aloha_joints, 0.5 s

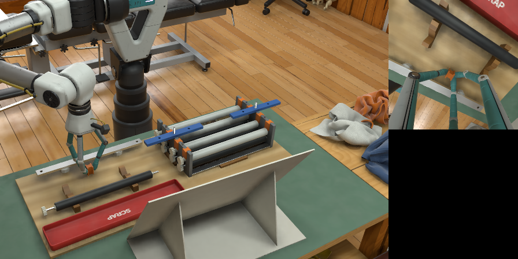R joints 98 78 -94 111 -92 87 -57, 451 -353 34, 0 0 -100, 0 -100 0, 10, tips 0 -22 200, 4 4 199, -5 4 199. Torso joints 247. Base. Camera 1524 -677 958, -69 44 -58, 51 86 4
[1.705, 1.358, -1.641, 1.943, -1.604, 1.511, -0.987, 0.05, 0.000, -0.022, 0.200, 0.004, 0.004, 0.199, -0.005, 0.004, 0.199, 0.247, 0.000, 0.000, 0.000]

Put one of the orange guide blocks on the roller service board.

[1.701, 1.358, -1.643, 1.941, -1.607, 1.504, -0.988, 0.09, 0.000, -0.039, 0.200, 0.017, 0.011, 0.199, -0.018, 0.011, 0.199, 0.247, 0.000, 0.000, 0.000]
